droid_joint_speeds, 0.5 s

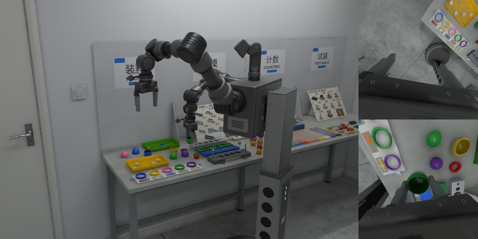R joints 97 -3 -113 94 -67 6 -57, 468 3 947, 0 0 -100, 90 -44 0, 52. L joints 0 138 4 108 -75 46 116, 359 520 1287, 0 0 -100, 0 -100 0, 110. Torso joints 802. Base. Camera -678 1623 1660, 58 -76 -28, -80 -61 0

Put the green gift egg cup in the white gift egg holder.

[0.00, 0.02, 0.00, 0.00, 0.01, 0.00, -0.01, 0.54, 0.00, 0.01, 0.02, 0.01, 0.00, 0.00, 0.02, 0.00, 0.000, 0.001, 0.000, 0.446]
